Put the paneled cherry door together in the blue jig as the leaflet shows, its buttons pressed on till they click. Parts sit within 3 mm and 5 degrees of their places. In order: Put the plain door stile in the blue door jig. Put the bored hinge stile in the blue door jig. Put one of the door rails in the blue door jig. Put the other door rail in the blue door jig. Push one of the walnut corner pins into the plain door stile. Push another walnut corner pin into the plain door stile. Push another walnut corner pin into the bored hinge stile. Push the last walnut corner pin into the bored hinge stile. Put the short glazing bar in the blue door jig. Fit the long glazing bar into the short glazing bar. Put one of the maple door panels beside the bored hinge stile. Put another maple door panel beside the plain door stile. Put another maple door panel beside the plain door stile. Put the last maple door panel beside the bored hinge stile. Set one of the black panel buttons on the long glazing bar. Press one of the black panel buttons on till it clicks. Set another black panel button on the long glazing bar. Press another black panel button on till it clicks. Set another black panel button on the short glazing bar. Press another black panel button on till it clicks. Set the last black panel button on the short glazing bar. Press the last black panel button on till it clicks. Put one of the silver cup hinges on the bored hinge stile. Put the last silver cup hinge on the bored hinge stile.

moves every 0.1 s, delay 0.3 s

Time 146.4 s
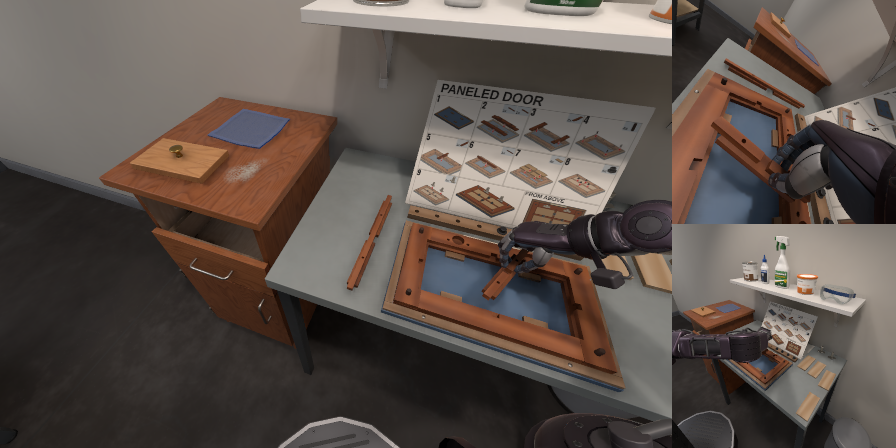C548 R581606323500600499433500574007t513527604i520547605m506548605r492536547l482535543e613535248

R496510504500479500500
R496511503500480500500
R496510502500484500500
R497509502500489500500
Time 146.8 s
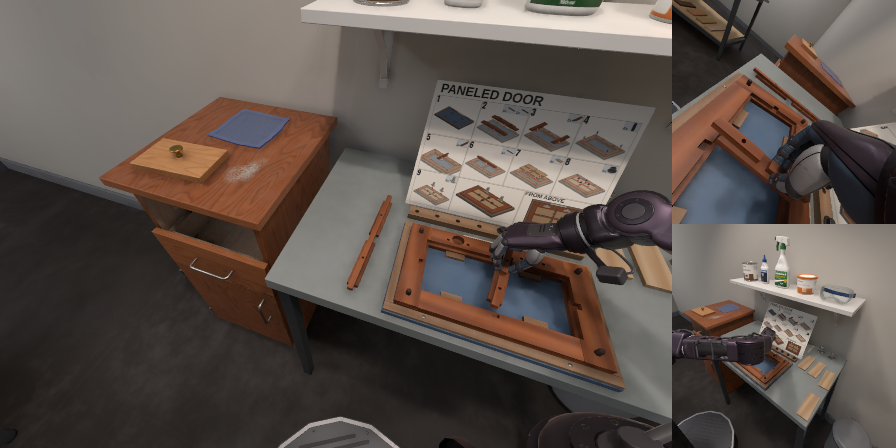C548 R579610325500600499413500549007t513527604i520547605m506548605r492536547l482535543e613544255

hold
R499502500
hold
hold
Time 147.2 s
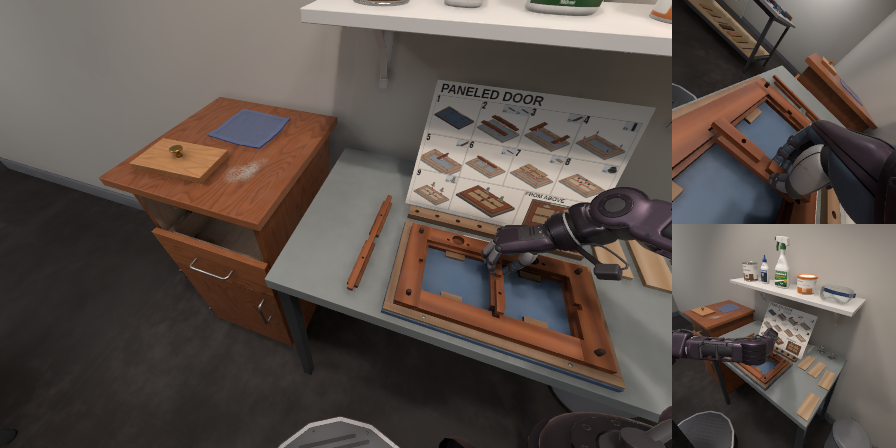C548 R578614325500600499406500534007t513527604i520547605m506548605r492536547l482535543e613548259

hold
R499501499501501500500
R500502499502502501500
R500505499
R499508499
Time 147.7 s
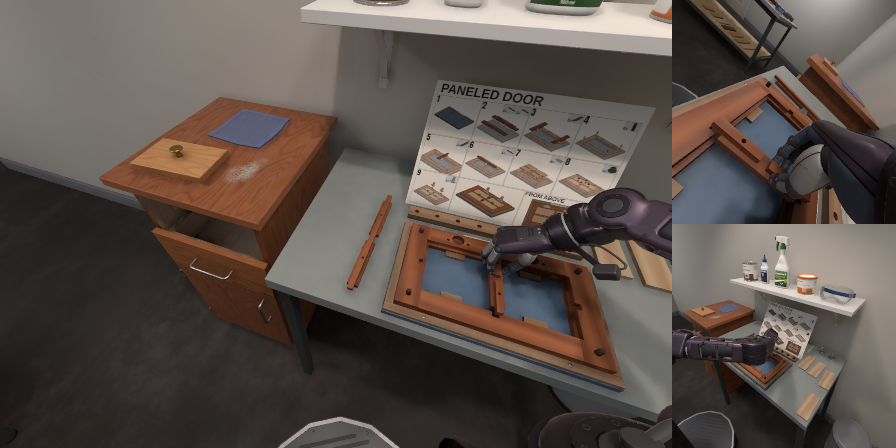C548 R579614325500600500406500534007t513527604i520547605m506548605r492536547l482535543e613548259

R498510500
R499509500
R499505500
hold
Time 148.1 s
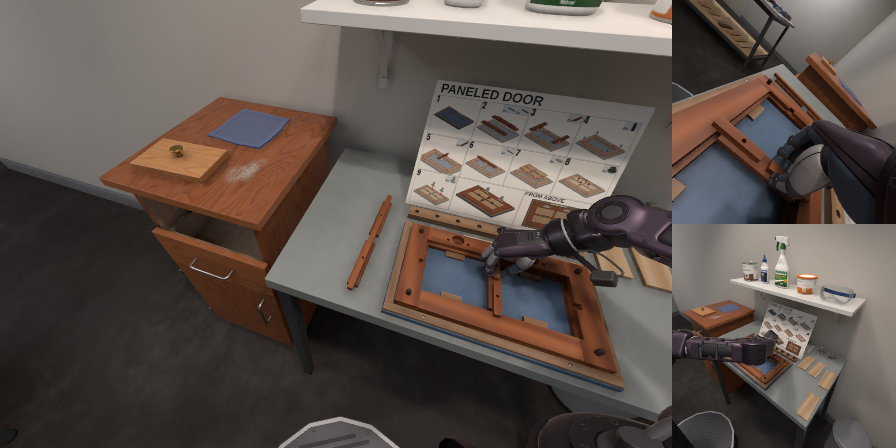C548 R579617325499600501407498536007t513527604i520547605m506548605r492536547l482535543e613548259

Rt500511497i499495499
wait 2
Rt500506499i500498499m499497499
Rt501500500i500501500m500501500
Rt500498500i500503500m500502500
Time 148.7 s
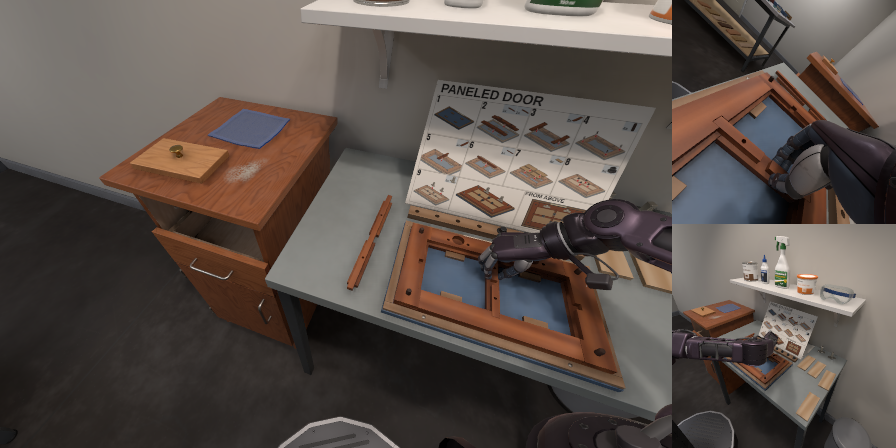C548 R579618325499600501407498536007t512527605i520547606m506548605r492536547l482535543e613549259

Rt500496500i500504500m501504500
hold
Ri500502500
Rm500503501
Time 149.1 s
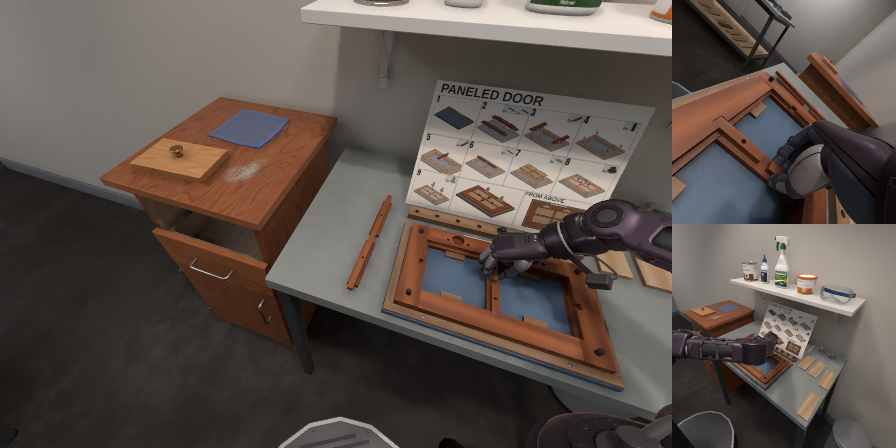C548 R579618325499600501407498536011t512525605i520549606m506549605r492536547l482535543e613549259

Rt500501500
R499495500m500503501
R499486500
R490481506t500497500i500506500m500506500r500500502l500500502
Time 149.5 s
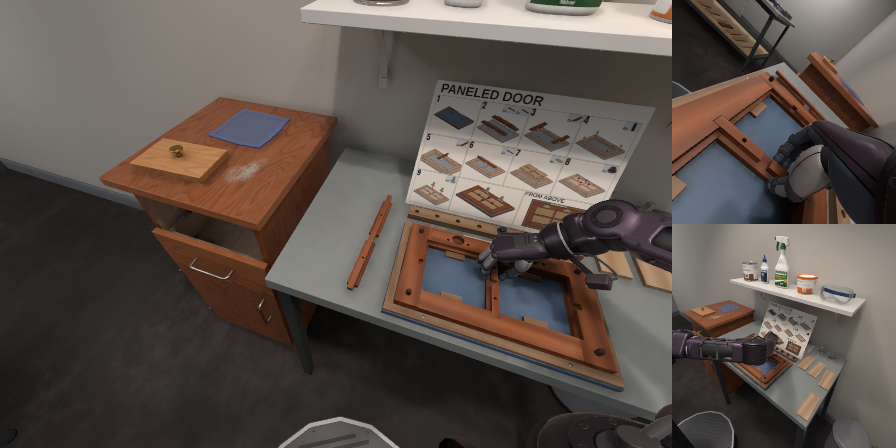C548 R579618325499600501407499536016t512523605i520551605m506551605r492536547l482535543e613549259

R473482515499500499500r500499503l500499503
R457488525498500499500m499504500r500499506l500498505
R449494530499501499500r500499505
R446498531t501500500l500500503
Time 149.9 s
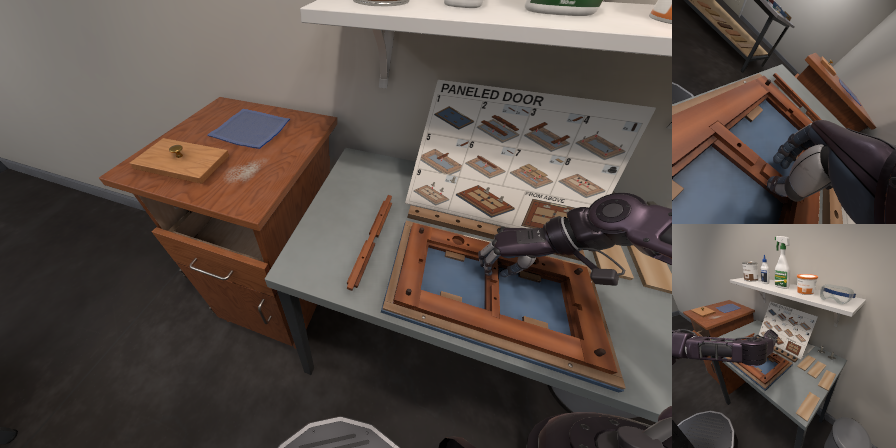C548 R576613327499600501407499536020t512522605i520554605m506556605r492536548l482535544e612549260

R446499531500501500500r500500502l501500501
R447499531r500500502l501500501
R446500531501501500500l501500501
R447500531501501500500l500500501
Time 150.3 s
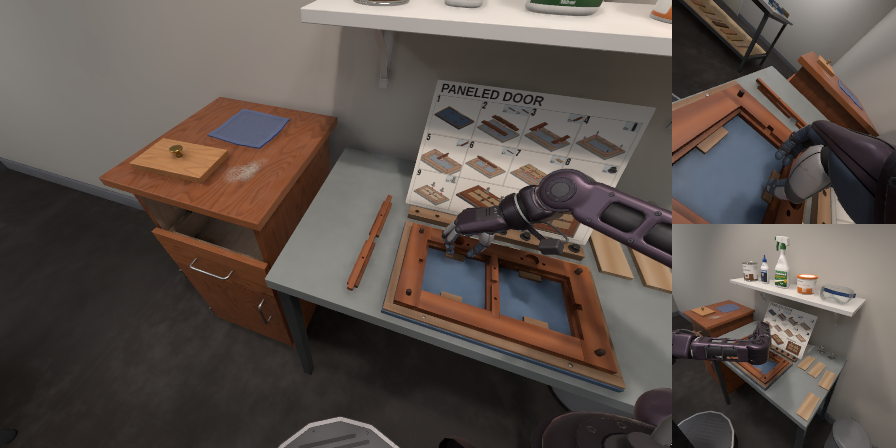C548 R557611338500600500407500536024t512520605i520557606m505558606r492534553l481533548e607561275

R448500530l500500501e466513540
R453502527500501500500
R461506522
R472510515501501500500
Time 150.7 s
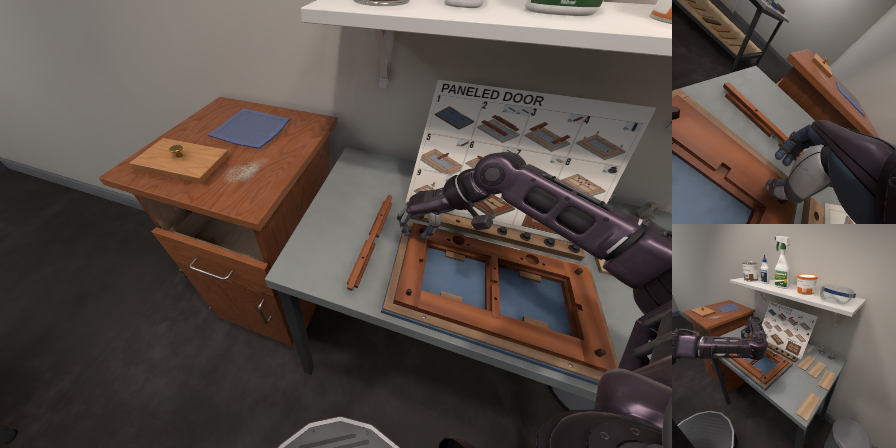C548 R537611350500600499407500537024t513521605i520557606m505558606r492534555l482533549e594570291

R484512508
R493510503
R498505500
R499501499
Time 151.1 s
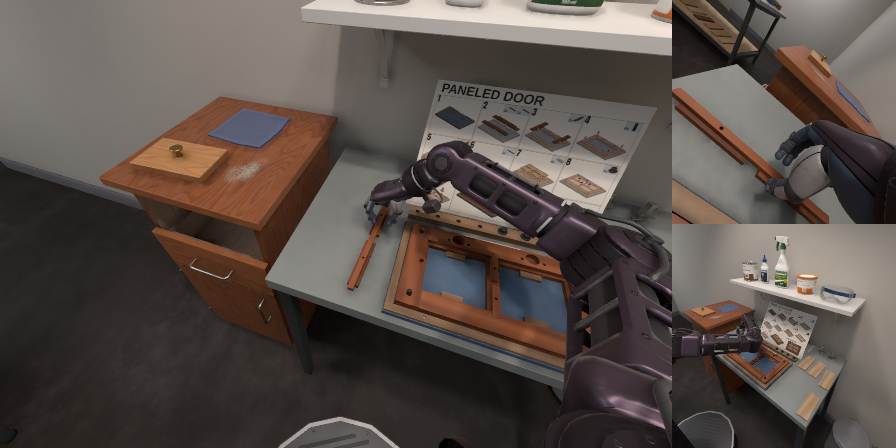C548 R523614358500600499408501538024t513521605i520557606m505558606r492534555l482533550e585573299

hold
hold
hold
hold
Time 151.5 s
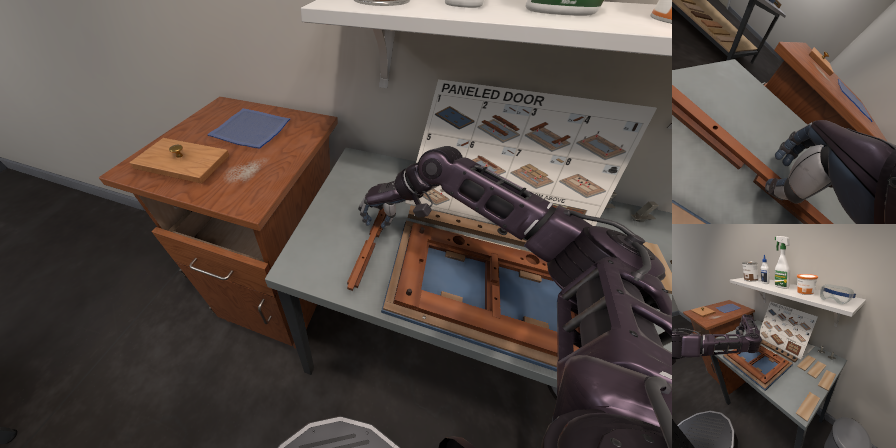C548 R522616359500600500408500538024t513521605i520557606m505558606r492534555l482533550e584573300

R500499499
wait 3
R499505499
R499510499500501500500
R499513499
R499511499t500507500i500494500m500494500
R499507499
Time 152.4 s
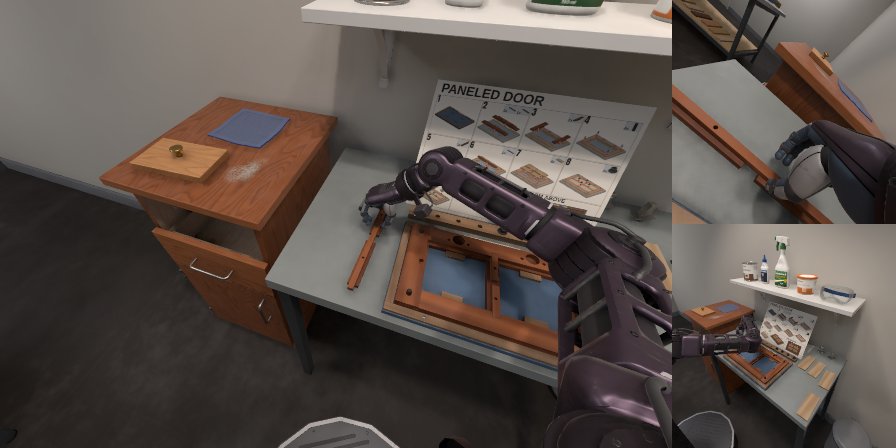C548 R522617359500600500408500539024t513521605i520557606m505558606r492534555l482533550e584574299

Rt500507500i500494500m500494500
Rt500506500i500494500m500494500
Rt500506500i500494500m500499500
Rt500501499i500494500
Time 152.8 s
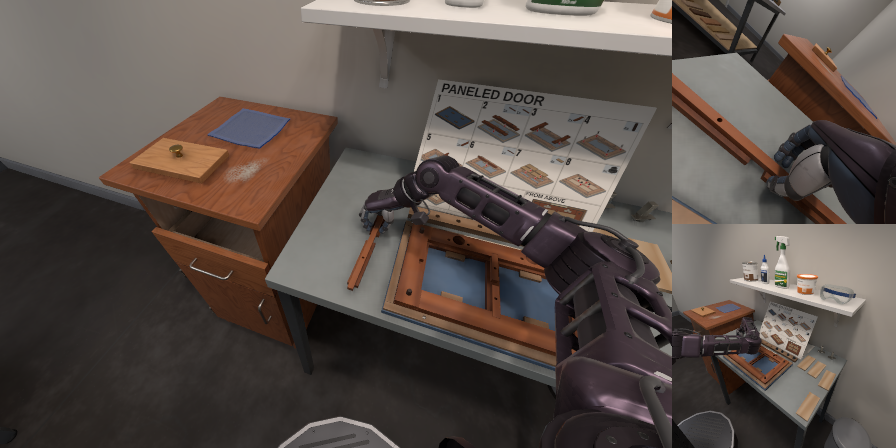C548 R522621359500600500408500539014t513526605i520552606m505553606r492534555l482533550e584576299

R500500499t500506498i500497499m500496498
Rt500511497i499495498m500494498r500500499l500500499
Rt501515495i499494497m500493497r500500497l500500498
Rl501500498
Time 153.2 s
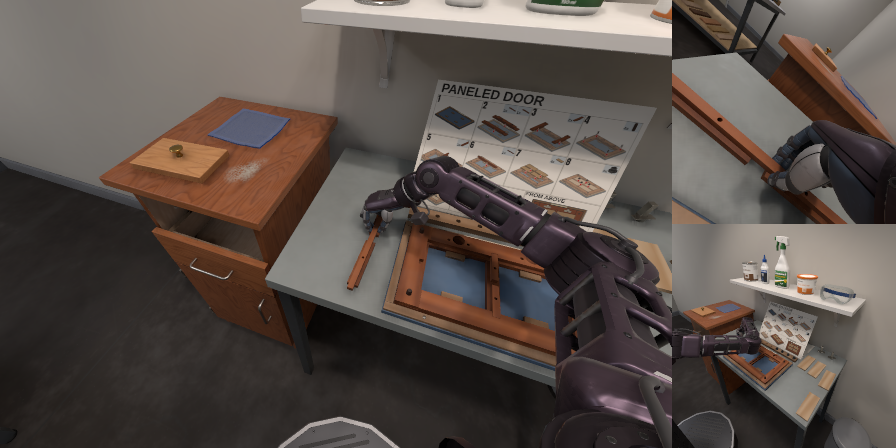C548 R522621359500600500408500539010t513527606i520549607m505552606r492534555l482533550e584575299

Ri498493497m500495498l501500498
R499498499t501513496r500500498l501500498
R499495499r500500498
R499487499
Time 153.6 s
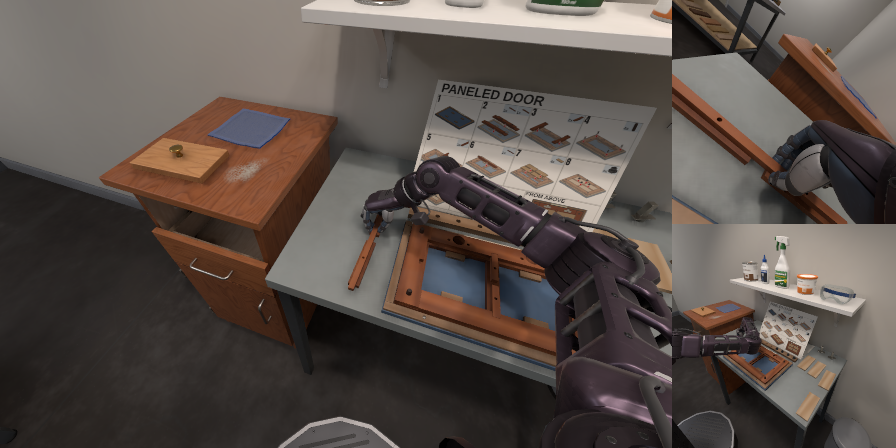C548 R522621359500600500408500539007t513529605i521549606m506549605r492534553l482533548e584575299

R501479498500501500500r500500498l500500498
R509470493500506500500
R518466487500513500500
R530473479500522500500m499495498r500501498l500501499
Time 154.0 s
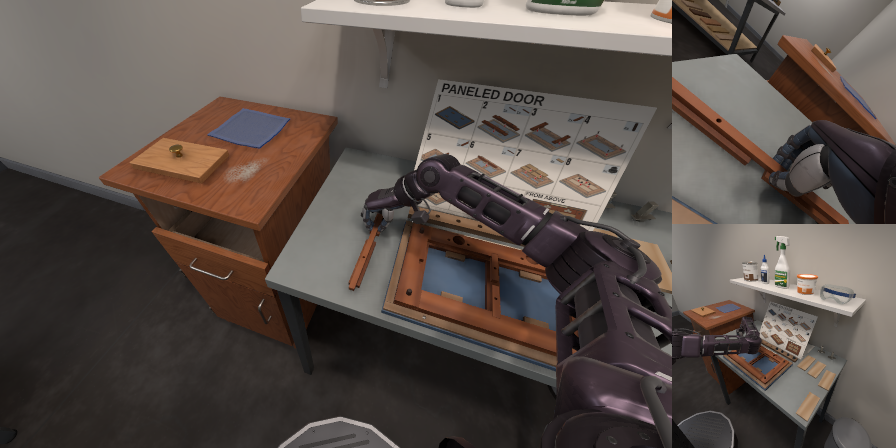C548 R522618359500600500408500539007t513529605i520549606m506549605r492534551l483533546e585574299

R538485473500528500500
R542495470500531500500
R542499470499531500500
R542500471499531500500r499501499l500501499
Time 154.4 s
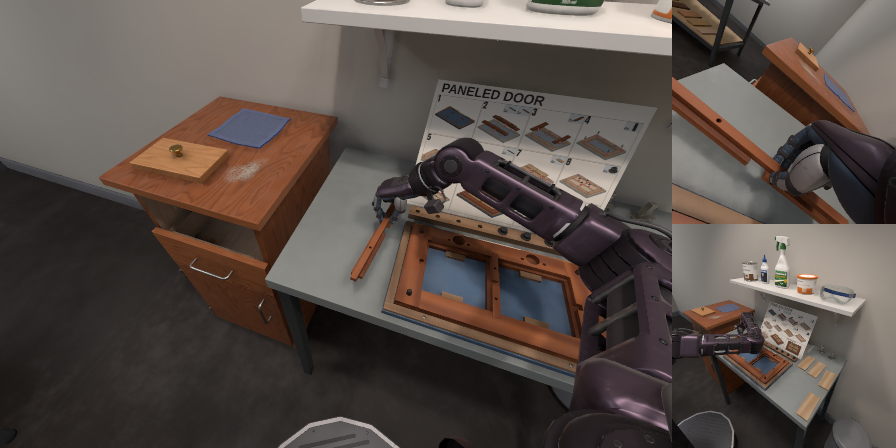C548 R531607353500600500418500558007t513529605i520549606m505549605r492535549l482534544e597567289

R542499471499531500500
R542499471500531500500
R542500471500531500500
R542500471499531500500
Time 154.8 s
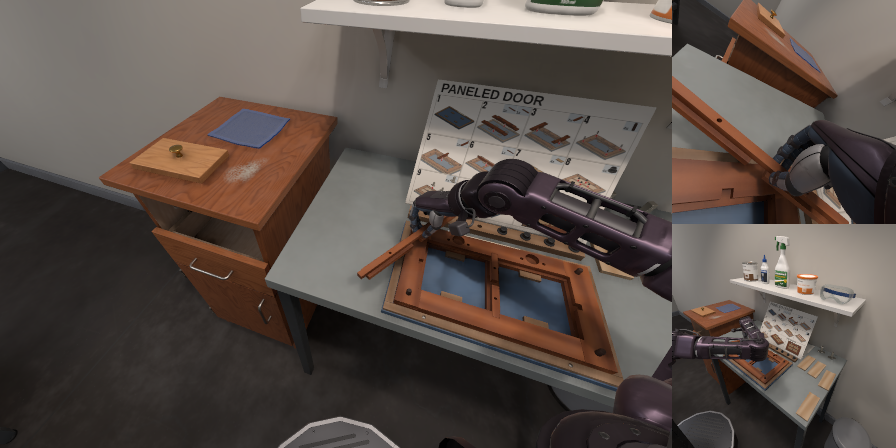C548 R548607342500600500449500586007t513529605i520549606m505549605r492536548l482535543e608559272

R542500471499531500500
R542500472500531500500
R541501472500531500500e502475469
R536506475500527500500e500484476
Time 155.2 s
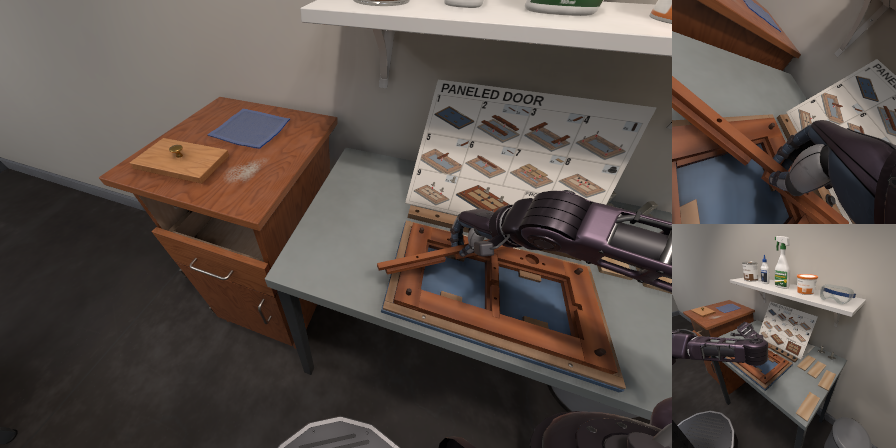C548 R563606332500600500484500599007t513529605i520549606m505549605r491536547l482535543e612549261

R528511481499521500500
R516514489499513500500
R506513496
R500509500
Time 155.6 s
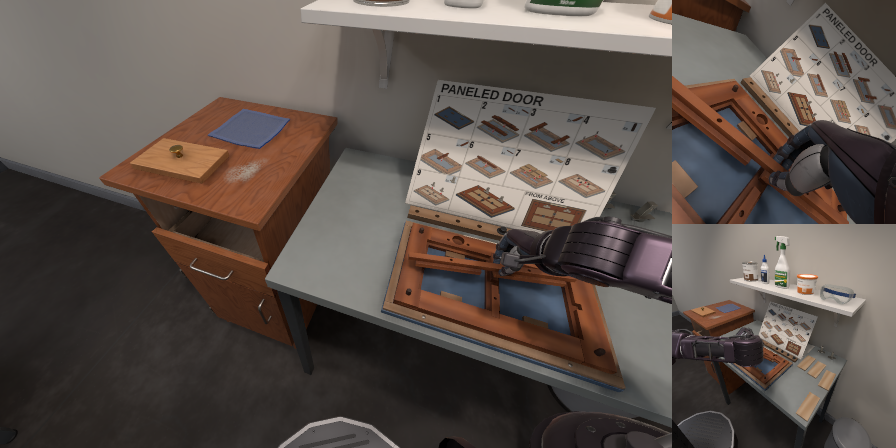C548 R580608321500600500527500596007t513529605i520549606m505549605r491536547l482535543e614539248

hold
hold
hold
hold
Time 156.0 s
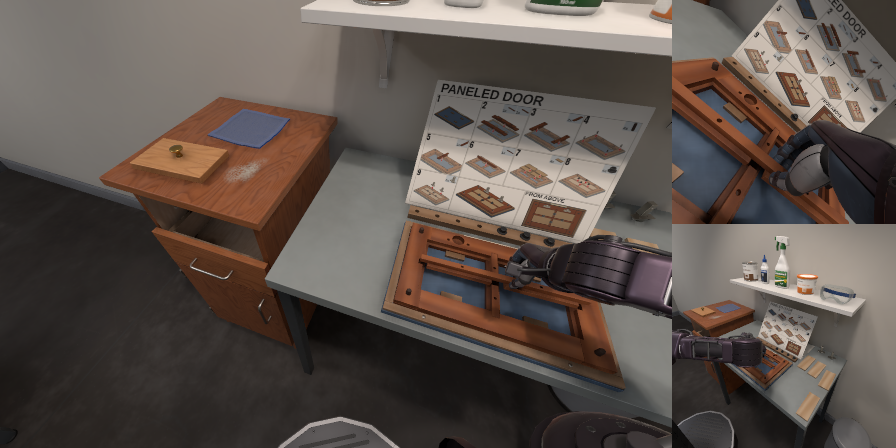C548 R583613319500600499535501594007t513529605i520549606m505549605r491536547l482535543e614540248

hold
R498500501
hold
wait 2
R499501499502501500500
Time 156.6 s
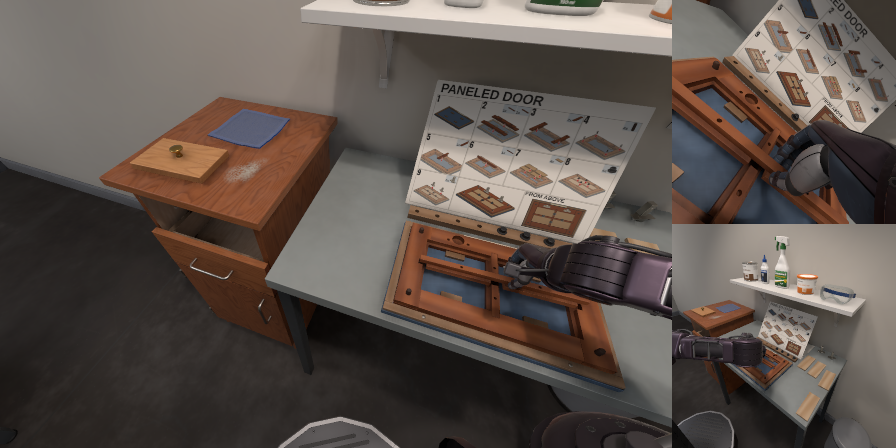C548 R583613319500600499534501594007t513529605i520549606m505549605r491536547l482535543e614540249

R498503499503502501500
R498506499
R499508499501501500500
R499508500
R499507500
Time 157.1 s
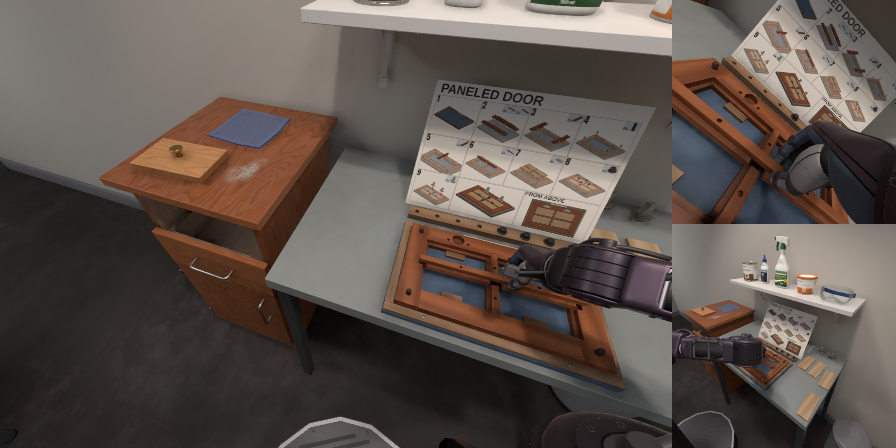C548 R583613319499600502536499593007t513529605i520549606m505549605r491536547l482535543e614540249

R499506500
R499506500
hold
hold
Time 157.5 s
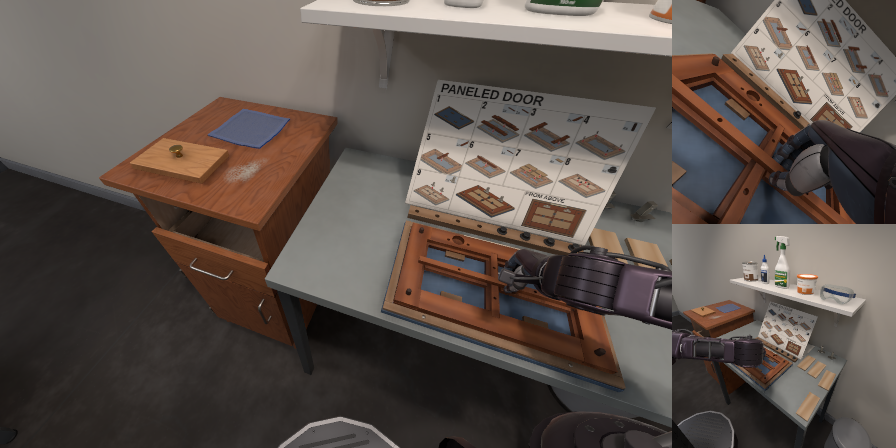C548 R583617319499600502536498593007t513529605i520549606m505549605r491536547l482535543e614542250

hold
Rt501506498i500496499m500498499
Rt500499500i500499500m500499500
Rt500498500i500502500m500502500
Rt500497500i500504500m500504500
hold
